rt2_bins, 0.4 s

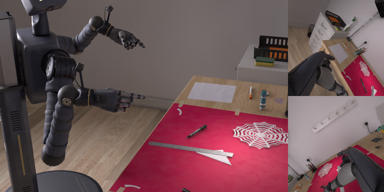R 244 -530 243, 94 20 -26, 25 -95 18, 72, tips 15 -12 123, 15 105 124, 6 44 75, -10 40 66, -21 39 60. L 481 16 237, 14 -92 -36, -92 -25 29, 72, tips 15 12 123, 15 -105 124, 6 -44 74, -10 -39 67, -21 -38 61. Camera -291 -1861 885, 37 84 -41, 91 -41 -2

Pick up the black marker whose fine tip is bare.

0 128 128 106 128 128 128 65 128 128 128 128 128 128 128 128 128 128 128 128 128 128 128 128 128 106 128 128 128 65 128 128 128 128 128 128 128 128 128 128 128 128 128 128 128
